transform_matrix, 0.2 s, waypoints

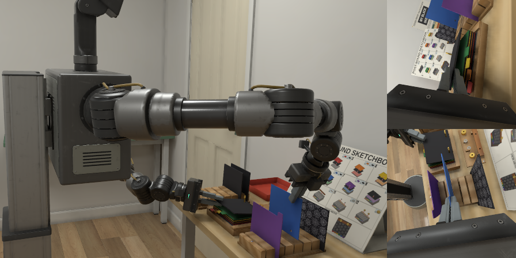R 586 -275 164, -1 50 -87, 100 -2 -2, 1. L 508 25 60, 80 -58 -13, -15 0 -99, 10. Base. Camera -143 -1144 544, 41 89 -17, 91 -41 3
right matrix: 0.026 1.000 -0.008 0.586 0.868 -0.019 0.497 -0.275 0.497 -0.020 -0.868 0.164; gripper: 0.001
left matrix: -0.574 -0.153 0.805 0.508 -0.815 0.005 -0.580 0.025 0.085 -0.988 -0.128 0.060; gripper: 0.010
base: 0.000 0.000 0.000

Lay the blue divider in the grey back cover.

right matrix: 0.021 1.000 0.001 0.585 0.866 -0.019 0.500 -0.272 0.500 -0.010 -0.866 0.216; gripper: 0.000
left matrix: -0.574 -0.140 0.807 0.507 -0.815 0.002 -0.580 0.026 0.080 -0.990 -0.115 0.060
